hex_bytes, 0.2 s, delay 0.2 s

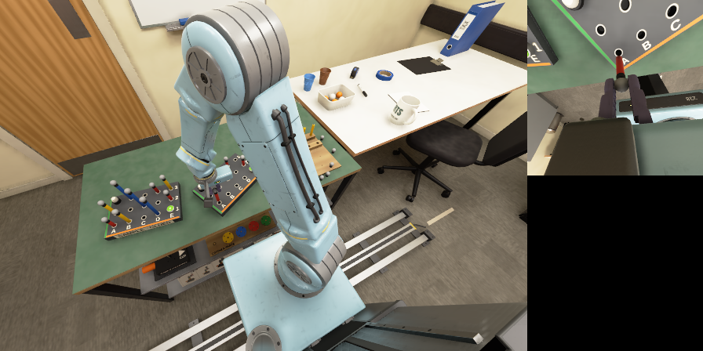R -178 572 342, -1 100 0, 90 1 43, 17. Camera 698, 0 81 58, 100 0 0

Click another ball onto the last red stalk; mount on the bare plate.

8017FB80B800800800FFF
